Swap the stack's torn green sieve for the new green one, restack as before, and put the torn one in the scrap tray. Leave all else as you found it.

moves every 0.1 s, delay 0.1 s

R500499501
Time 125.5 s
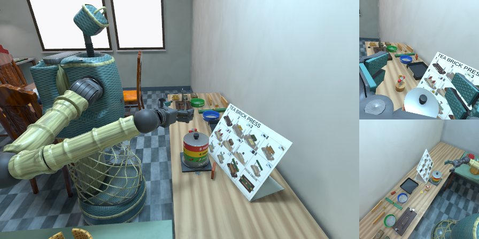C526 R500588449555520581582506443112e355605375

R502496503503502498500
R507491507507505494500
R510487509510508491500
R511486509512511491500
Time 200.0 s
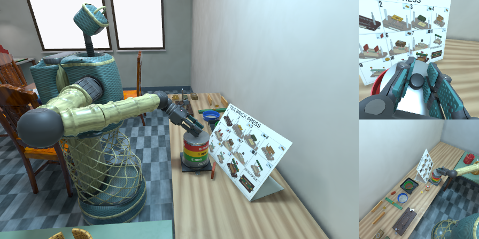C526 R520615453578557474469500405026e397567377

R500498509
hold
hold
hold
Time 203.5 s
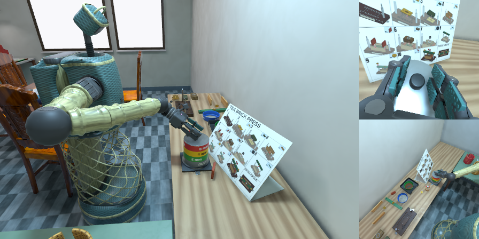C526 R521622457579556476471500404044e402566379

R494479502501500501534
R492465503
R490457504
R489456504
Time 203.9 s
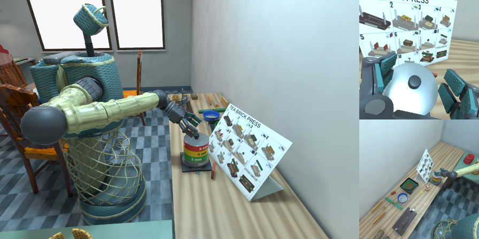C526 R518613457579557476471501404090e399564378

R491462503
R494472502
R497483501
R499493501
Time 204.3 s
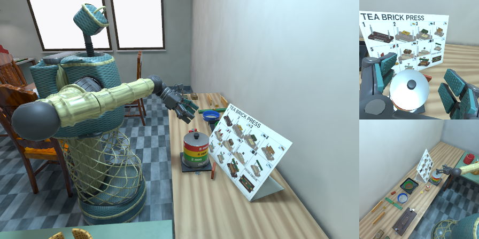C526 R514596459578557477471501404090e395561378

hold
hold
hold
hold
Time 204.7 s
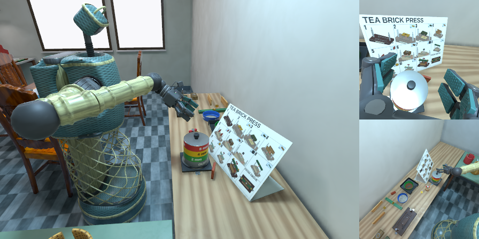C526 R514595459579557476471501404090e395561378

hold
hold
R500500500
hold
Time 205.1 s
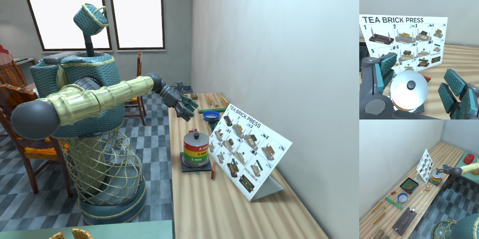C526 R514595459579557476471501404090e395561378

hold
hold
hold
hold
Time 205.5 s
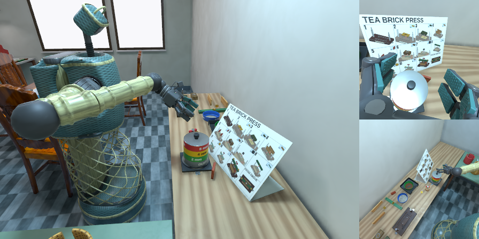C526 R514595459579557476471501404090e395561378

done
